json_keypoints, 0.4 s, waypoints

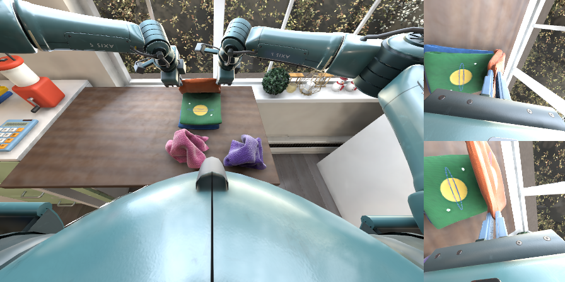R 613 -28 932, 54 15 -83, 84 0 55, 7. L 608 127 927, 55 -6 -84, 84 1 55, 7. Base. Head 0 54. Camera 102 0 1238, 58 0 -81, 0 -100 0
{"right": {"points": [547.8, -45.9, 1030.6, 601.7, -27.6, 924.1, 624.2, -27.6, 939.0]}, "left": {"points": [542.7, 133.3, 1027.8, 619.6, 126.7, 934.9, 596.7, 126.4, 919.9]}, "base": [0.0, 0.0, 0.000], "head": [0.001, 0.950]}

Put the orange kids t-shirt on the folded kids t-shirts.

{"right": {"points": [497.3, -47.3, 979.8, 538.1, -29.7, 867.5, 562.8, -29.6, 879.9]}, "left": {"points": [492.1, 131.0, 979.0, 556.6, 124.3, 877.2, 533.3, 124.0, 865.8]}, "base": [0.2, 0.0, 0.000]}
